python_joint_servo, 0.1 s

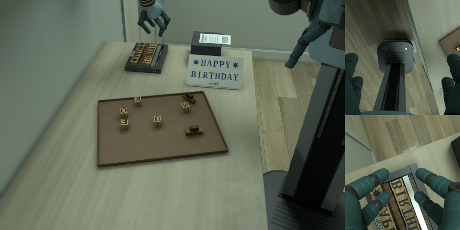R joints 42 133 -96 87 -72 68 39, -35 -699 97, -42 -1 -91, -1 100 -1, 34, tips 19 -25 131, 19 25 131, -19 25 131, -19 -25 131. L joints 125 -1 -93 71 -56 98 -17, 404 -80 326, 0 0 -100, 0 -100 0, 112, tips 19 66 131, 19 -66 131, -19 -66 131, -19 66 131. Torso joints 647. Base. Camera 1010 -82 629, -70 -37 -61, -47 88 1
right.servo_j([0.733, 2.326, -1.677, 1.510, -1.262, 1.189, 0.682])
right.gripper.move(0.034)
right.move_thumb(0.019, -0.025, 0.131)
right.move_index(0.019, 0.025, 0.131)
right.move_middle(-0.019, 0.025, 0.131)
right.move_ring(-0.019, -0.025, 0.131)
left.servo_j([2.181, -0.021, -1.627, 1.235, -0.970, 1.705, -0.291])
left.gripper.move(0.112)
left.move_thumb(0.019, 0.066, 0.131)
left.move_index(0.019, -0.066, 0.131)
left.move_middle(-0.019, -0.066, 0.131)
left.move_ring(-0.019, 0.066, 0.131)
torso.move(0.647)
base.move(0.000, 0.000, 0.000)

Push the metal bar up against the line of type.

right.servo_j([0.720, 2.259, -1.652, 1.388, -1.069, 1.369, 1.028])
left.servo_j([2.181, -0.020, -1.627, 1.236, -0.969, 1.705, -0.290])
